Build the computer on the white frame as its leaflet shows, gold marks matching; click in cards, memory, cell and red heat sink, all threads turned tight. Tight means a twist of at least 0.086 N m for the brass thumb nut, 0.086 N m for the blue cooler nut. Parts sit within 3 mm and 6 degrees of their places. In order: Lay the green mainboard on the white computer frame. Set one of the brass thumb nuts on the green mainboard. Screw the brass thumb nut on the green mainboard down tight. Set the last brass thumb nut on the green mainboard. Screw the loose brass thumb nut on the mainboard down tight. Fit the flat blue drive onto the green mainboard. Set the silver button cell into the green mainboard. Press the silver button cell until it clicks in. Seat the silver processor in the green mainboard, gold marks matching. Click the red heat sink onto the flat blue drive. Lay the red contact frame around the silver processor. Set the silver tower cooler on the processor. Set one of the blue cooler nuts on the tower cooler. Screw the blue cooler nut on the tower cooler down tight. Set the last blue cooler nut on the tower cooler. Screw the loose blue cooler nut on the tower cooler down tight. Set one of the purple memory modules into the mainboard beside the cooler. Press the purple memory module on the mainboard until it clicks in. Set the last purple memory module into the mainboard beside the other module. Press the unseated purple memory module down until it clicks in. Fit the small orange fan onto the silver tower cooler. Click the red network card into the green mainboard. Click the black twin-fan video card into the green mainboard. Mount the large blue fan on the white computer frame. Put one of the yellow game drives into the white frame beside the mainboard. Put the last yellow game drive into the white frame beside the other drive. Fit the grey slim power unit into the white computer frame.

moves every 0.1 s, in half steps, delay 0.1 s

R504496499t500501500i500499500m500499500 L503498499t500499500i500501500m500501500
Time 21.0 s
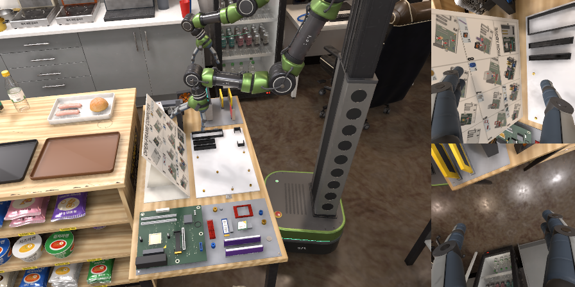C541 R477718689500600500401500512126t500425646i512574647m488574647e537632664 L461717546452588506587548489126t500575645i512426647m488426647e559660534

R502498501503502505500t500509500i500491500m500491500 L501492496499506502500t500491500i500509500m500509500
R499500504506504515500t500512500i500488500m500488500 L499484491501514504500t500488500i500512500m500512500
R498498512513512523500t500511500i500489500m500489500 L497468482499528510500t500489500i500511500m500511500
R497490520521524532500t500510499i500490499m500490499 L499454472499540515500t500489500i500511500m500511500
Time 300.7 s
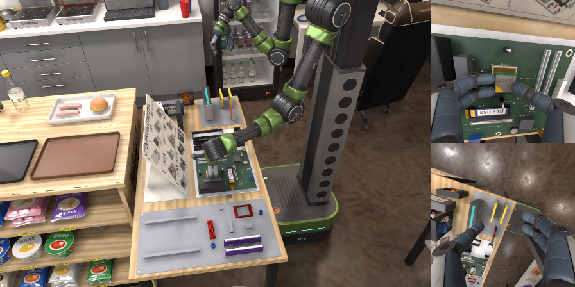C541 R503690666500600500586500550065t500458645i512540646m488540646e577694653 L486755506494599513490487599024t500521629i512480631m488480630e565688524

L502500501502500501500
hold
L502504501
L503508499
L503510499
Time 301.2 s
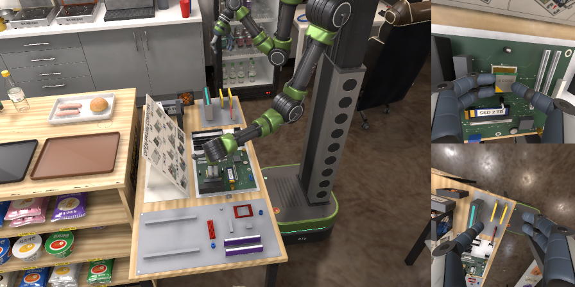C541 R503690666500600500586500550065t500458645i512540646m488540646e577694653 L486755506493599513490486598024t500521629i512480631m488480630e565687524

L503514499
L503498499
hold
hold
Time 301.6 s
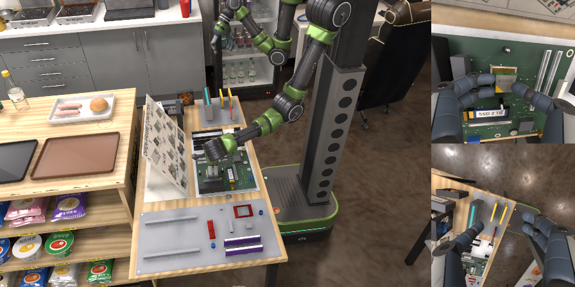C541 R503690667500600500586500550065t500458645i512540646m488540646e577694653 L486756506493599512490487599024t500521629i512480631m488480630e565687524

L501496498
hold
hold
L501496498
L501494498
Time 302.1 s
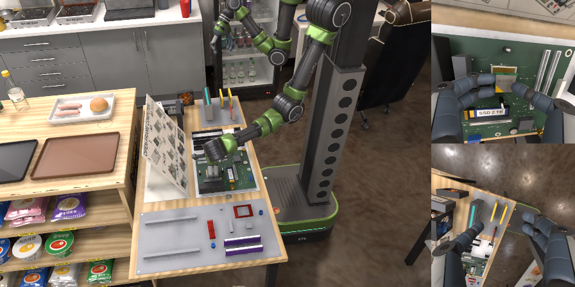C541 R503690666500600500586500550065t500458645i512540646m488540646e577694653 L486755506493599513490486598024t500521629i512480631m488480630e565688524

L502494497503498499500
hold
hold
hold
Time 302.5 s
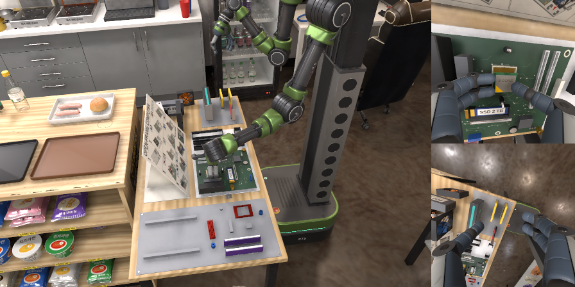C541 R503690666500600500586500550065t500458645i512540646m488540646e577694653 L486755506493599514489485598024t500521629i512480631m488480631e565687524

hold
L502500501
L499502502499500497500
L498506503
L499508502
L501510503
